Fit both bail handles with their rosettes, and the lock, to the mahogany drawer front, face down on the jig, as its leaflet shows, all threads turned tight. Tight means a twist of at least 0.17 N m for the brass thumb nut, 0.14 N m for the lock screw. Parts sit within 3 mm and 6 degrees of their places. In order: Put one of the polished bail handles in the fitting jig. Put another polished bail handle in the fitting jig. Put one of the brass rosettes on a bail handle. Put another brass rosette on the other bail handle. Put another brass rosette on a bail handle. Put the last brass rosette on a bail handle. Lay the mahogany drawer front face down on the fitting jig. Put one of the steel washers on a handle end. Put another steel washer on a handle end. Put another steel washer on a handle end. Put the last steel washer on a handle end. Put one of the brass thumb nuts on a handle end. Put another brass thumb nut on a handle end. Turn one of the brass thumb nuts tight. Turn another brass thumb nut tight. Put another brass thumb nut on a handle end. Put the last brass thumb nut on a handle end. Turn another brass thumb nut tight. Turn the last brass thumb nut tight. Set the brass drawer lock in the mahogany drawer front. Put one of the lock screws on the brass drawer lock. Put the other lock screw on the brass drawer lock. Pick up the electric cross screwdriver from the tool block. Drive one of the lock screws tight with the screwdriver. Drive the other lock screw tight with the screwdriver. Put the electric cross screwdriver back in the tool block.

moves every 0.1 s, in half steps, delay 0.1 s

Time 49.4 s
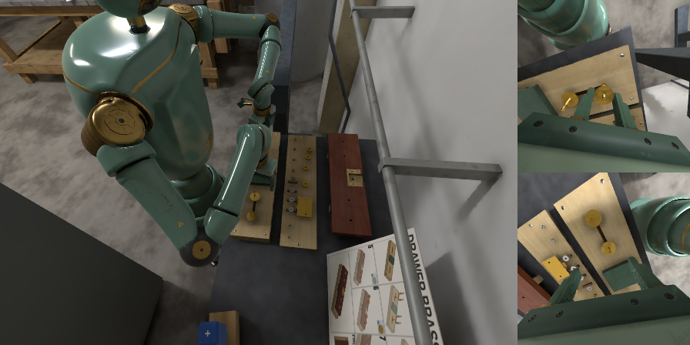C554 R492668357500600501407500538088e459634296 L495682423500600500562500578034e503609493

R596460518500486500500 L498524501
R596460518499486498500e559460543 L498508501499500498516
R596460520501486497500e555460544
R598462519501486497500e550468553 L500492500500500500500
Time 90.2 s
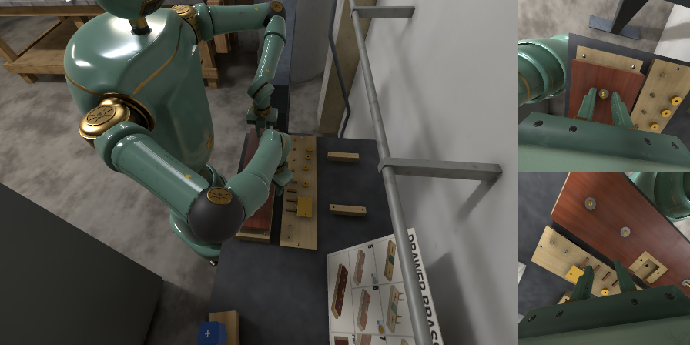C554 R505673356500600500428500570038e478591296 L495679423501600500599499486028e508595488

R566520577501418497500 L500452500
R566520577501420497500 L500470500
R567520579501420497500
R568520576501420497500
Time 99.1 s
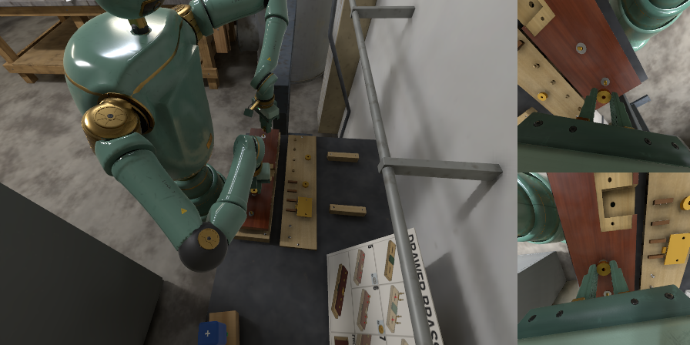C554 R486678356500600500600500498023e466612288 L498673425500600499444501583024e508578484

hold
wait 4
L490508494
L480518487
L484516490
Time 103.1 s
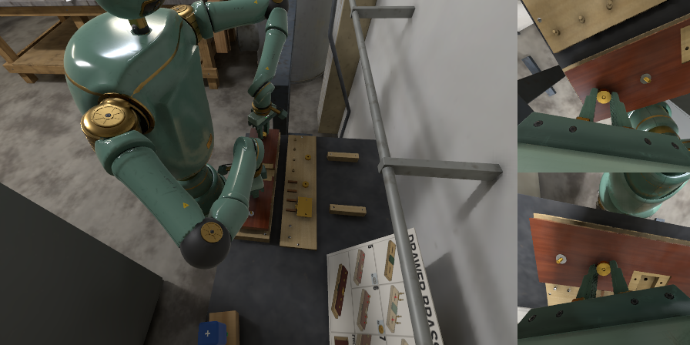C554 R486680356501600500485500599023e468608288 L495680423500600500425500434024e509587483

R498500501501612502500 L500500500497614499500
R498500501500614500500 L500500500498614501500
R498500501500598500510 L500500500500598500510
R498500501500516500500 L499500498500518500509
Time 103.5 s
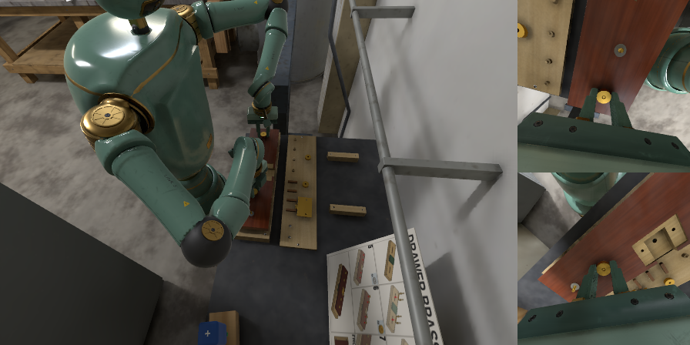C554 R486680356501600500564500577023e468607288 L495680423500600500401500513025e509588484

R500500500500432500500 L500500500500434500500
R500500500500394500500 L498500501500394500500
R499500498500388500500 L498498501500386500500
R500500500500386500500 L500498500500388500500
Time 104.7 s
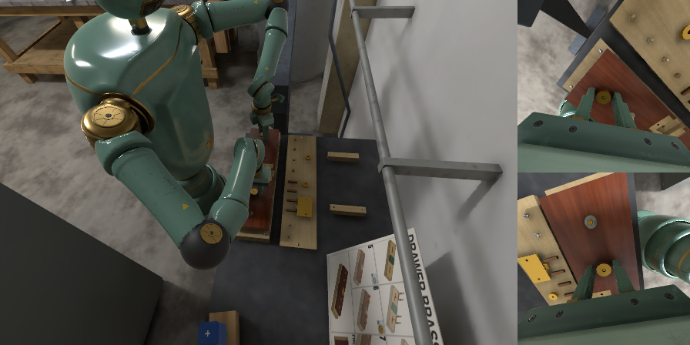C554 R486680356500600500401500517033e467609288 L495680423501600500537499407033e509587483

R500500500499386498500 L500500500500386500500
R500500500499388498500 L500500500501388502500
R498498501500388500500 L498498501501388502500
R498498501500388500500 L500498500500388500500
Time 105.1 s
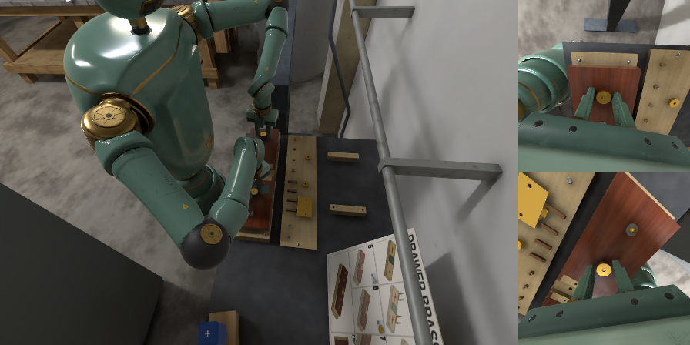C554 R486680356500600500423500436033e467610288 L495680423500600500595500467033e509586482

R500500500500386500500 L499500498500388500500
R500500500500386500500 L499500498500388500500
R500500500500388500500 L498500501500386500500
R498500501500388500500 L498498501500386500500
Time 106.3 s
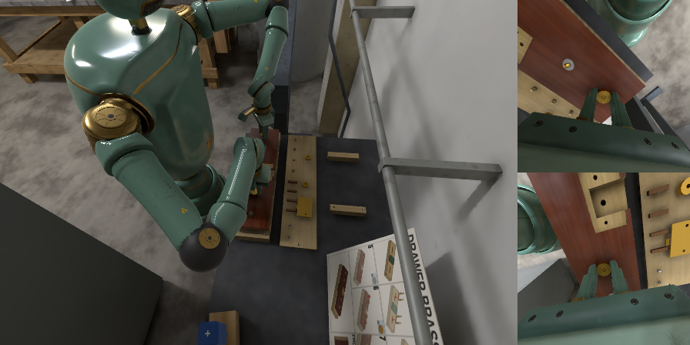C554 R486680356500600500598500483024e466613288 L495680423500600500464500593024e510585482

R500500500500614500500 L497500499500614500500
R500500500500614500500 L498500501500614500500
R500500500500614500500 L498500501500612500500
R500500500500612500500 L498500501500614500500
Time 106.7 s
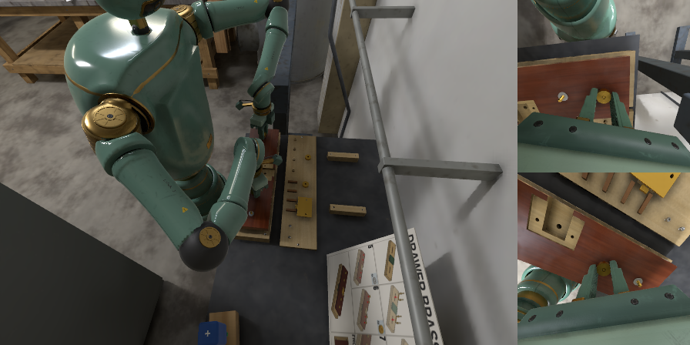C554 R486680356500600500544500410024e466612288 L495680423500600500554500584024e510586482

R498500501500612500500 L498500501500614500500
R498500501500614500500 L498500501500612500500
R498500501500614500500 L498500501500612500500
R498500501500612500500 L498500501500614500500
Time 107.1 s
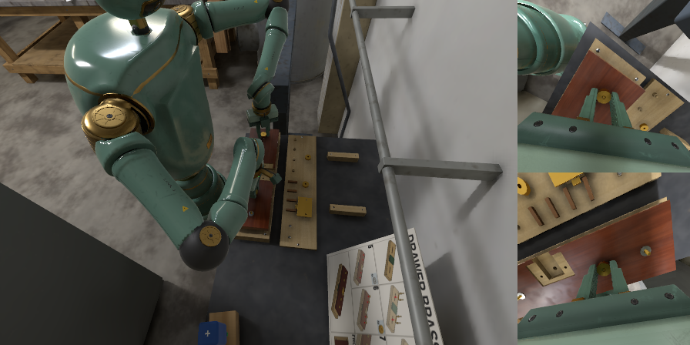C554 R486680356501600500471500404024e467611288 L495680423501600500597499525024e510586482

R498500501500612500500 L500500500500614500500
R498500501501614502500 L500500500500612500500
R500500500501614502500 L500500500500612500500
R498500501500612500500 L500500500500614500500
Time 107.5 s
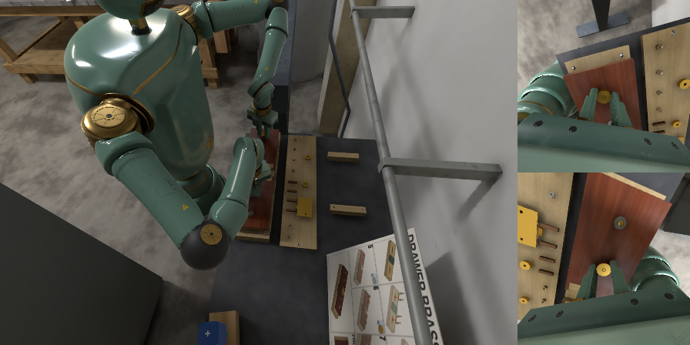C554 R486680356500600500405500470024e467610288 L495680423500600500575500434024e510587482

R498498501500612500500 L500500500500614500500
R498498501500614500500 L500498500500612500500
R500498500500614500500 L500498500500612500500
R500498500502612499500 L498498501500612500500
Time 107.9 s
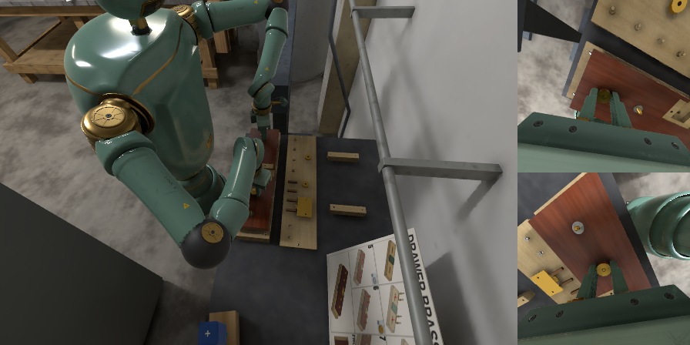C554 R486680356501600500410501543024e468609288 L495680423500600500510500400024e509587483

R500498500502612499500 L498498501500612500500
R498498501500614500500 L500498500500614500500
R498498501500614500500 L500498500500614500500
R500498500502612499500 L500498500500612500500
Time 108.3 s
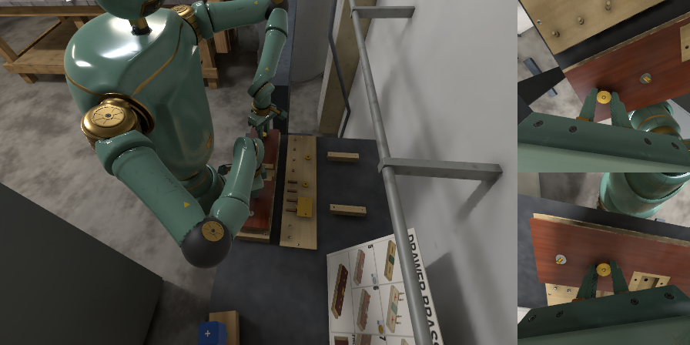C554 R486680356501600500485500599024e468608288 L495680423500600500424500436024e509588483

R500498500502612499500 L500498500500612500500
R500498500500614500500 L499498498500614500500
R498498501500606500500 L497498499500606500500
R498498501502564499500 L498498501500564500500
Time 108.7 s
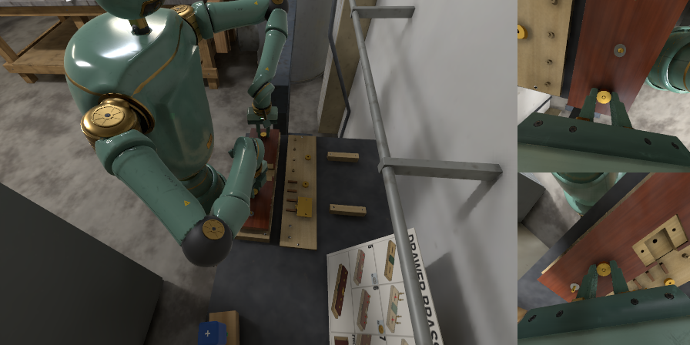C554 R486680356501600500564500576024e469607289 L495680423500600500401500515024e509588484

R498498501502522499500 L498498501500522500500
hold
hold
R498498501500452500510 L500498500500452500510
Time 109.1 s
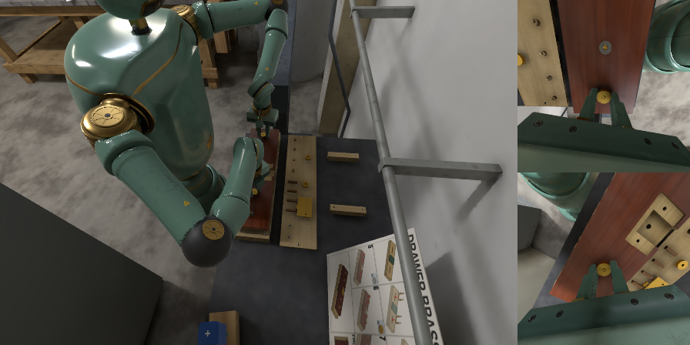C554 R486680356501600500578499563024e469607288 L495680423501600500406501534024e509589484

R498498501500404500500 L500498500500404500509e501492493
R499500498500388500500 L498498501500388500500
R499500498500388500500 L498500501500388500500
R500500500500388500500 L498500501500388500500
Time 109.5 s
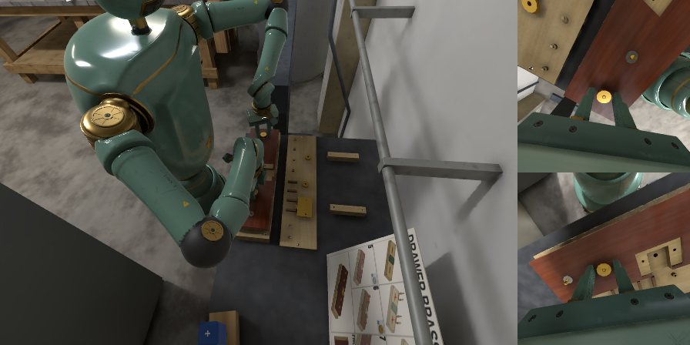C554 R486680356501600500521499598034e468607288 L495680423500600500406500467033e509587483

R498500501500386500500 L500500500500388500500
R497498499500386500500 L500500500500388500500
R499498498499386498500 L497498499500388500500
R500500500499388498500 L497498499500388500500
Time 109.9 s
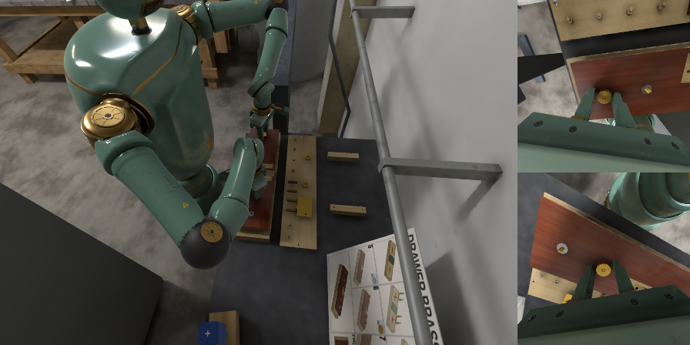C554 R486680356500600501439500580034e468608288 L495680423500600500463500407033e509587483

R500500500498388501500e498510501 L498500501500386500500
R500498500498388501500 L500500500500386500500
R498500501500386500500 L500498500500388500500
R500500500502386499500 L500498500500388500500
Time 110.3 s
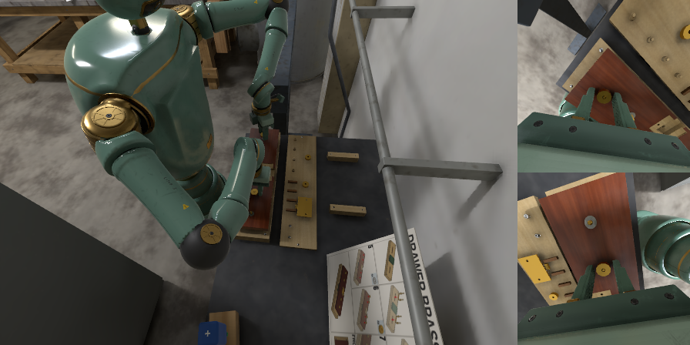C554 R486680356500600500401500517034e467609288 L495680423500600499537499407033e509587483

R500498500500388500500 L498500501501388502500
R500498500499388498500 L498500501501388502500
R501500502499386498500 L500500500500388500500
R498500501500388500500 L499498498500388500500
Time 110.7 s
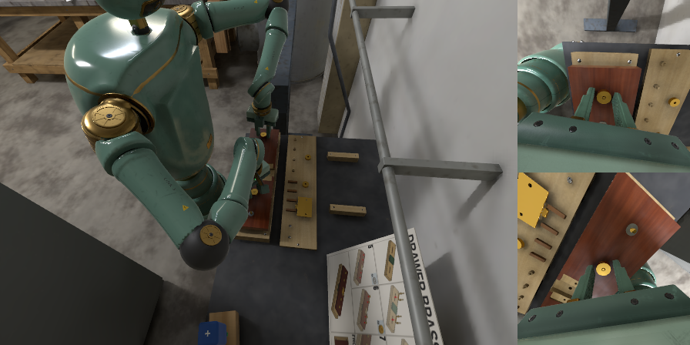C554 R486680356501600500430500428034e467610288 L495680423500600499597500477033e509587483

R498500501500388500500 L499498498500386500500
R500498500500386500500 L498500501500388500500e501492493
R500498500500386500500 L498500501501388502500
R500500500500388500500 L500498500501386502500
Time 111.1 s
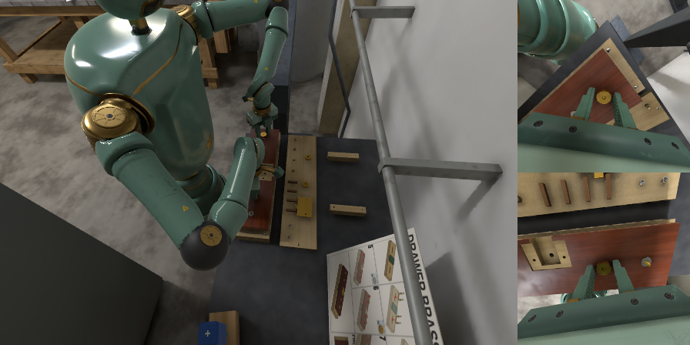C554 R486680356500600500509500400034e467611288 L495680423500600499581500558033e510586482

R498500501500388500500 L500498500500386500500
R498498501500386500500 L500500500500388500500
R498498501500386500500 L500500500500388500500
R499500498500388500500 L498500501500388500500
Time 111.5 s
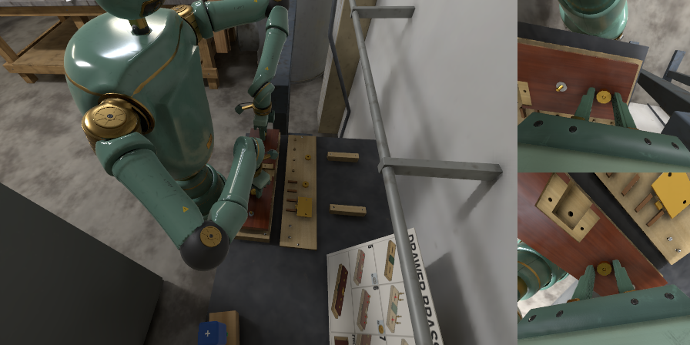C554 R486680356500600500582499442034e466612288 L495680423500600499509500600033e510585481

R499500498502404499481 L498500501500404500481
R500500500502482499500 L500498500500482500500
R498498501500566500500 L500498500500566500500
R498498501500606500500 L497498499500606500500
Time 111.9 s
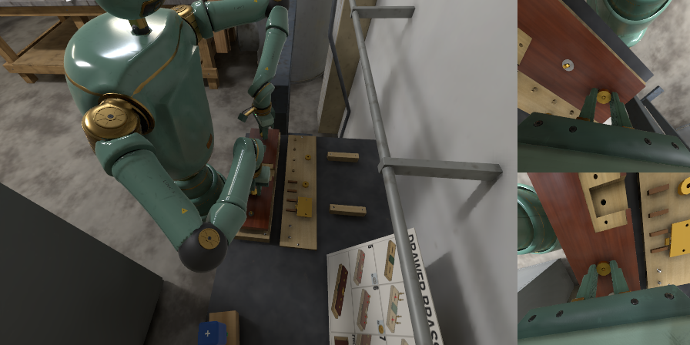C554 R486680356501600500597499475024e466612288 L495680423500600500473500596023e510585481

R500498500500614500500 L497498499500614500500
R500498500500614500500 L497498499500614500500
R500498500500614500500 L500498500500614500500
R500498500500612500500 L500498500500614500500
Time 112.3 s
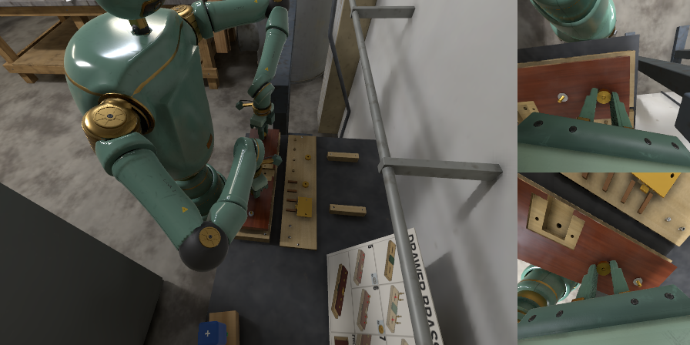C554 R486680356500600500554500416024e466611288 L495680423500600500545500589023e510585481

R500498500500612500500 L498498501498612501500
R500498500499614498500 L498498501498612501500
R498498501498614501500 L498498501500612500500
R497498499500612500500 L498498501500612500500
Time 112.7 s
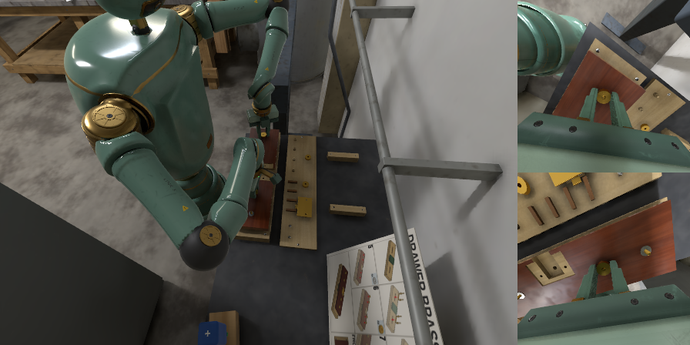C554 R486680356501600500461500408024e467610288 L495680423500600500599500513023e510586482

R497498499500612500500 L498498501500614500500
R497498499500614500500 L498498501500614500500
R499498498501614502500 L500498500500612500500
R499498498501612502500 L500498500500612500500
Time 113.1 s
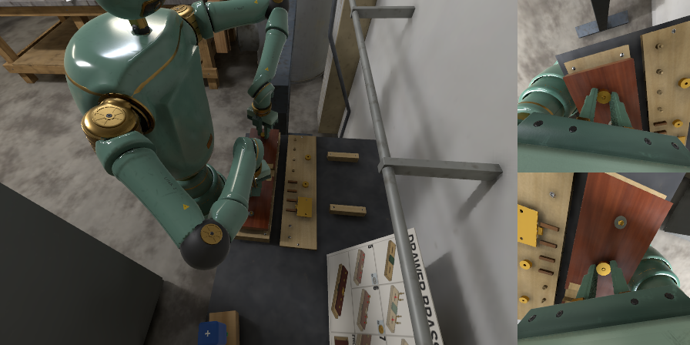C554 R486680356501600500405501470024e467610288 L495680423500600500575500433023e510586482

R499498498500612500500 L498498501499612498500
R497498499500612500500 L498498501499612498500
R497498499501614502500 L500498500500614500500
R497498499501614502500 L500498500500614500500
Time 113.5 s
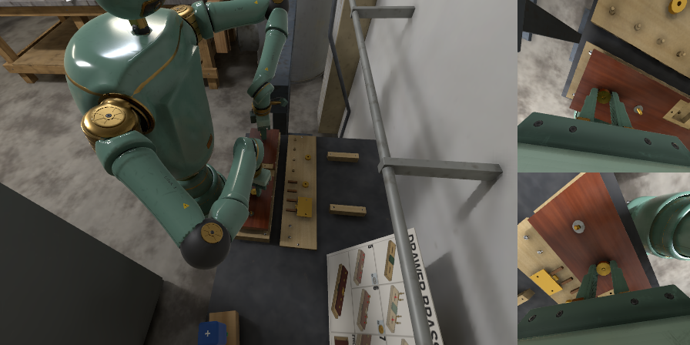C554 R486680356501600500415501552024e468609288 L495680423501600500499500400023e510587483

R497498499500614500500 L500498500500614500500
R497498499500612500500 L497498499500612500500
R497498499501612502500 L497496499498612501500
R497498499501614502500 L497496499498614501500
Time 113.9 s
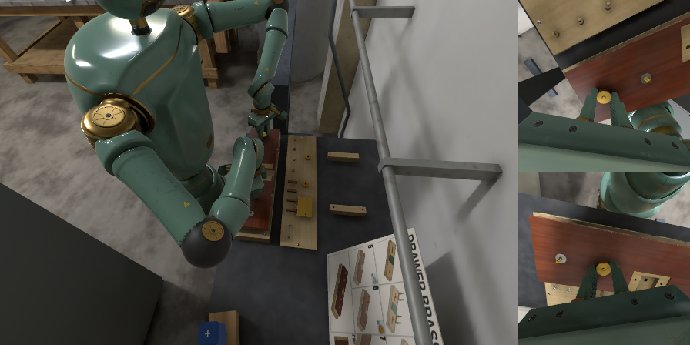C554 R486680356501600500484500599024e468608288 L495680423501600500423500436023e509588483

R497498499502612499500 L499498498500612500500
R498498501502612499500 L499498498500612500500
R498498501503598501510 L500496500500598500510
R498498501501518502509 L498496501498518501500
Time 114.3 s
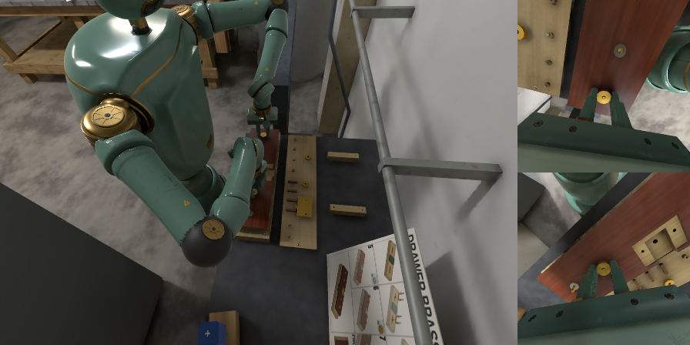C554 R486680356501600500563500578024e469607288 L495680423500600500401500515023e509588483

R498498501500432500500 L498498501500432500500
R498498501500394500500 L498500501500394500500
R499498498500388500500 L500500500500388500500
R500500500500386500500 L500498500500388500500
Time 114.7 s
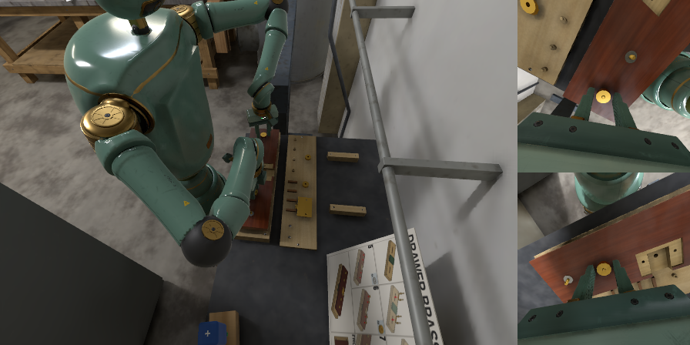C554 R486680356500600500521500598033e469607288 L495680423500600499405500468033e509588483

R500500500500386500500 L498498501500386500500
R500500500500388500500 L498500501500386500500
R497500499500388500500 L498500501500388500500
R497498499500386500500e495510498 L498500501500388500500e501492493
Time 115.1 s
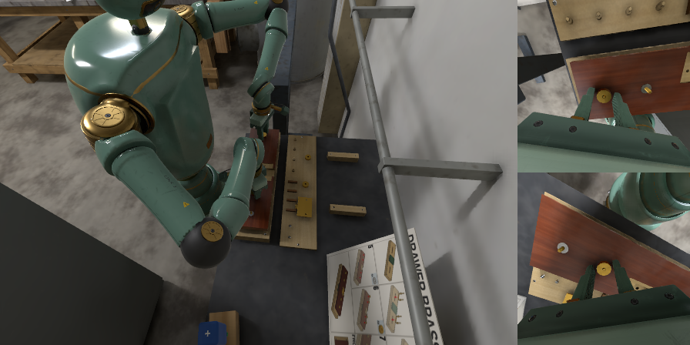C554 R486680356500600500439500580033e468608288 L495680423501600499462500407033e509588483

R500498500500386500500 L500498500500386500500
R500500500500388500500 L499498498501386502500
R500500500499388498500 L500500500501388502500
R500498500499386498500 L500500500500388500500
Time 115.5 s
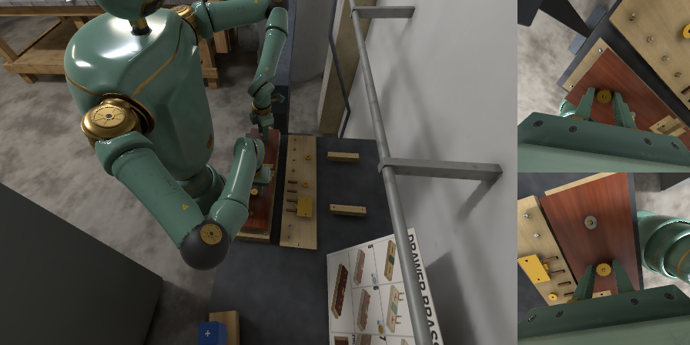C554 R486680356500600500400500506033e467609288 L495680423500600500546500411033e509586483

R500498500500386500500 L498498501502388499500
R500500500500388500500 L497498499502388499500
R500500500500388500500 L499500498500386500500
R498498501500388500500 L500500500500386500500
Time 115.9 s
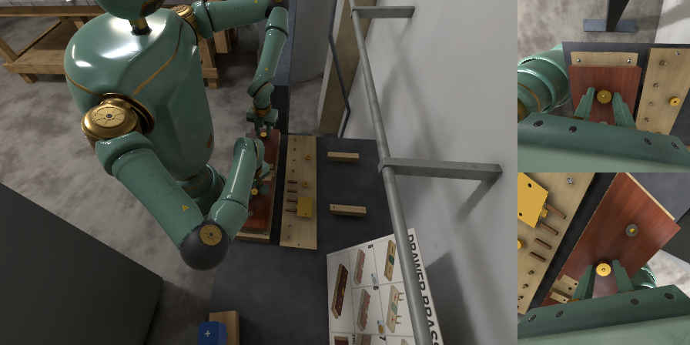C554 R486680356500600500430500428033e467610288 L495680423501600500597499476033e510586482

R499498503500386500500 L498500501500388500500
R498500501500386500500 L498498501500388500500
R500500500500388500500 L500498500500386500500
R500498500500388500500 L500500500500386500500
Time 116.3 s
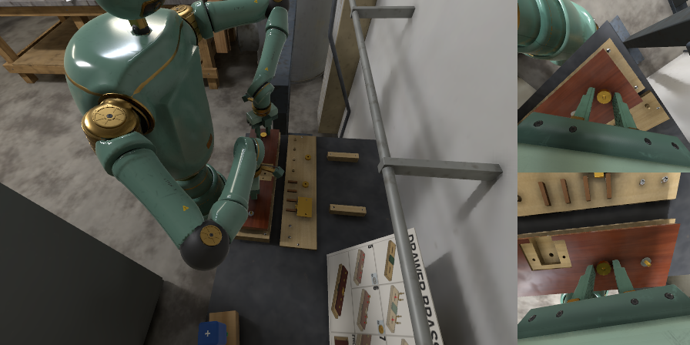C554 R486680356500600500499500400033e467611288 L495680423500600500587500549033e510586482

R500498500502386499500 L500500500500388500500
R498500501502388499500 L498498501498388501500
R498500501500388500500 L497498499500388500500
R498500501500386500500 L500500500500388500500
